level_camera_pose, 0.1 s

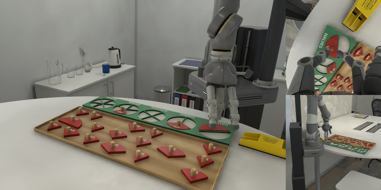R 238 329 708, -2 100 -9, -8 -9 -99, 20, tips 0 -23 176, 30 124 157, 0 21 179, -30 124 157. Base. Camera 393, 0 35 94, 100 -1 0
R559582427498600491492491401020t500500500i500500500m500500500r500500500 B500500500

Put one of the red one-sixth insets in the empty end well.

R556581418498600492483492402021t500501500r500499500
